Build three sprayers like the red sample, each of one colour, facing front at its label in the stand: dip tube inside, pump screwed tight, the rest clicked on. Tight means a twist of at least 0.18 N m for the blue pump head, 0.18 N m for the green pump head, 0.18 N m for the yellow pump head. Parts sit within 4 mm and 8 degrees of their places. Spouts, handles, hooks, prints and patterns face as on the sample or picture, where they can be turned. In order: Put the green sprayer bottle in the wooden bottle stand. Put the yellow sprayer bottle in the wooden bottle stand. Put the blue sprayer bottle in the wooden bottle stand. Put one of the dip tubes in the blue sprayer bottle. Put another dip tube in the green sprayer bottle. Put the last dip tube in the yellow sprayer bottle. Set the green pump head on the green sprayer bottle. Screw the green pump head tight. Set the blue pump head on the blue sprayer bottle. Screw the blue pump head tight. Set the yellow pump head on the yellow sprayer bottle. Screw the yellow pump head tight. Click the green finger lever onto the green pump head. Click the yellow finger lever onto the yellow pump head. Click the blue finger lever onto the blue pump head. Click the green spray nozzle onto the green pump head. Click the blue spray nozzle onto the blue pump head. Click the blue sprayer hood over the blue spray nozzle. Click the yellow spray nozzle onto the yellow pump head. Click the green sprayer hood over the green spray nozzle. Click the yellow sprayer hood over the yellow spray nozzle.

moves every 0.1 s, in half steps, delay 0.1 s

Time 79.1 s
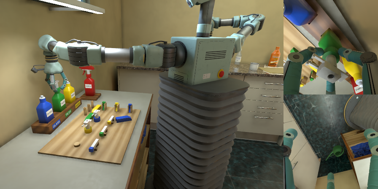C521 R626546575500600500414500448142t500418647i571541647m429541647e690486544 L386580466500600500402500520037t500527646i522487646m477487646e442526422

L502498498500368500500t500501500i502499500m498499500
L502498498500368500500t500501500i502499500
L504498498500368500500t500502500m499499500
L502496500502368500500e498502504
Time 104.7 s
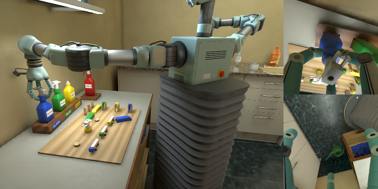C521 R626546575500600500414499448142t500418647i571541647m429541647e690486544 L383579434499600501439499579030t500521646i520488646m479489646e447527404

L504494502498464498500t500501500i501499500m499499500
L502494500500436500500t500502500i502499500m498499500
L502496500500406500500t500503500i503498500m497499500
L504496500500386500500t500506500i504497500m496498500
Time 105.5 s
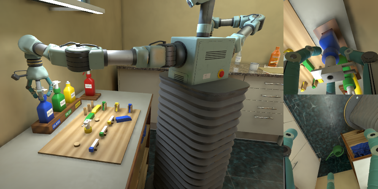C521 R626546575500600500414500448142t500418647i571541647m429541647e690486544 L383579434500600500400500493044t500530647i526485646m474485646e447527405

L502496500500370500500
L504498500500372500500
L504498500500372500500
L504496498500370500500
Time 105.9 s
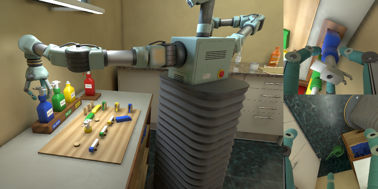C521 R626546575500600500414500448142t500418647i571541647m429541647e690486544 L383579435500600500439500421044t500530647i526485646m474485646e447527405

L502496498500370500500
L502496500500370500500
L502498500500370500500
L504496500502370500500
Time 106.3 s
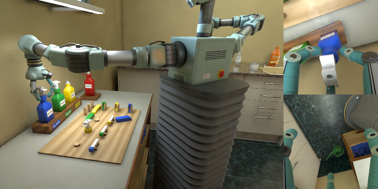C521 R626546575500600500414500448142t500418647i571541647m429541647e690486544 L383579434500600500518500402044t500530647i526485646m474485646e447528405

L504496498502372500500
L504496498500374500500
L502496500500392498500
L502498500500414500500
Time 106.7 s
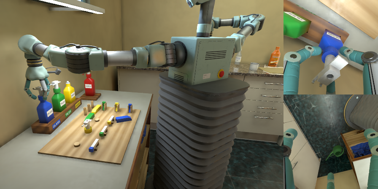C521 R626546575500600500414500448142t500418647i571541647m429541647e690486544 L383579434500600500590500456044t500530647i526485646m474485646e447528405

L502496500500450500500
L504496498500478500500
hold
hold
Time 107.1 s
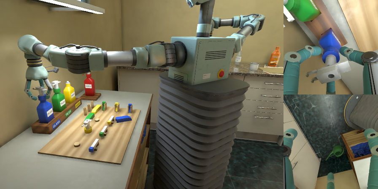C521 R626546575500600500414500448142t500418647i571541647m429541647e690486544 L383579435500600500599500485044t500530647i526485646m474485646e447529405

hold
Lt500495500i497502500m504502500
hold
Lt500495500i497502500m504502500
Lt500495500i497502500m504502500
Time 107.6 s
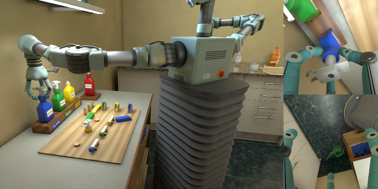C521 R626546575500600500414500448142t500418647i571541647m429541647e690486544 L383579434500600500599500485038t500526647i524486646m477487646e447529405

Lt500495500i497502500m504502500
Lt500499500i496502500m501501500
Lt500497498i496502498m504502498
L502498500t500491496i490506495m510506495
Lt500486494i485509493m516509492
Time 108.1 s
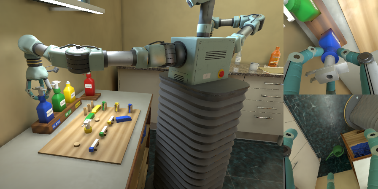C521 R626546575500600500414500448142t500418647i571541647m429541647e690486544 L383579434500600500599500485032t500523647i522487647m479488647e447528405

Li485509493m516509492
L504498498500512500500
L504500498500532502500
L502500498500564502500
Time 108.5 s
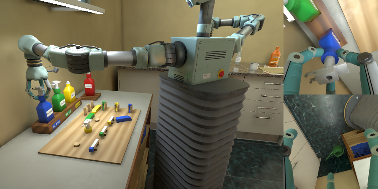C521 R626546575500600500414500448142t500418647i571541647m429541647e690486544 L383579434501600500598499480030t500521646i521488646m480488646e447529405

L502500498500596500500
L502500498500620500500
L502500498500630500500
L500500498500632500500
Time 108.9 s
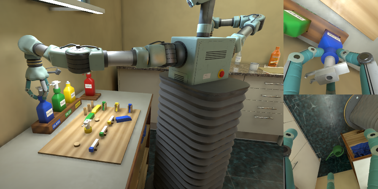C521 R626546575500600500414499448142t500418647i571541647m429541647e690486544 L383579434500600500568500426030t500521646i521488646m480488646e447528405

L502500498500632500500
L502500500500632502500
L502500498500632502500
L502500498500632500500
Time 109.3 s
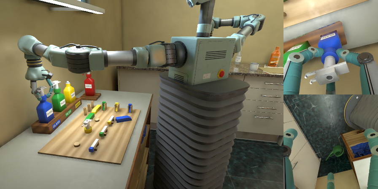C521 R626546575500600500414500448142t500418647i571541647m429541647e690486544 L383579434500600500489500401030t500521646i521488646m480488646e447528405

L502500498500632500500
L502500500500632500500
L502500498500632502500
L502500498500632502500
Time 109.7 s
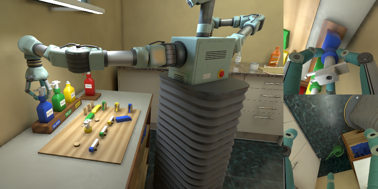C521 R626546575500600500414500448142t500418647i571541647m429541647e690486544 L383580434500600500424500435030t500521646i520488646m480489646e447528405

L502500498500632502500
L502500498498632500500
L502500498498632500500
L502500498500622500500
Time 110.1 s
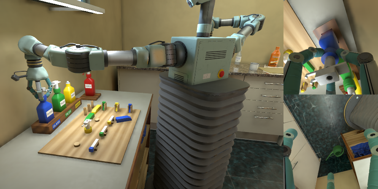C521 R626546575500600500414500448142t500418647i571541647m429541647e690486544 L383580434500600500403500526030t500521646i520488646m480489646e447528405

L502500496500602500500
L502500496500570502500
L502500496500536502500
hold
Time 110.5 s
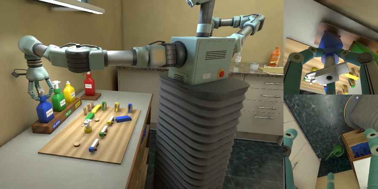C521 R626546575500600500414500448142t500418647i571541647m429541647e690486544 L383580434500600500435499576030t500521646i520488646m480489646e447528404

hold
hold
L502498498500494500500t500494498i493504497m508505497
L502498500498486500500t500501500i499500500m501500500
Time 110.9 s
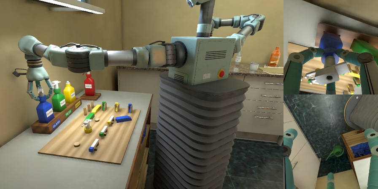C521 R626546575500600500414499448142t500418647i571541647m429541647e690486544 L383580434499600500436499577030t500522646i521488646m480489646e447528404

L502498500498462500500t500501500i501499500m499499500
L504498500500434500500t500502500i502499500m498499500
L504498498500406500500t500503500i503498500m497499500
L504496498500386500500t500504500i503498500m497499500
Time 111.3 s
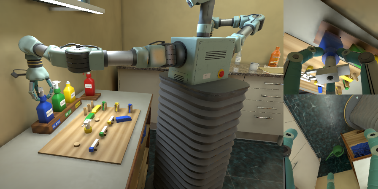C521 R626546575500600500414500448142t500418647i571541647m429541647e690486544 L383580434500600500417500556035t500524647i523487646m478487646e447528405

L502496500500374500500i501499500
L502496500502372500500
L502496500502372500500t500502500
L504496498500372500500i501500500m499499500
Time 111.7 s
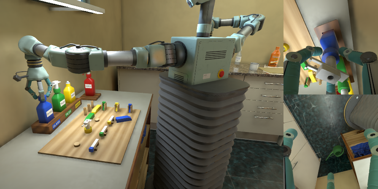C521 R626546575500600500414500448142t500418647i571541647m429541647e690486544 L383580434500600500402500479040t500528647i525486646m475486646e447528405

L504496500500370500500
L504498500500370500500t500501500i501499501
L504498500500370500500
L502496500500372500500
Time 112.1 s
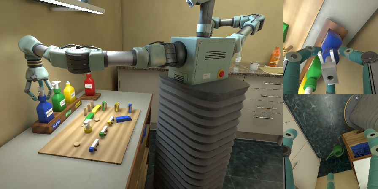C521 R626546575500600500414500448142t500418647i571541647m429541647e690486544 L383580434500600500451500413043t500530647i526485646m474485646e447529405

L502496500500372500500e498496502
L502496500500372500500
L504496498500370500500
L504498498500370500500
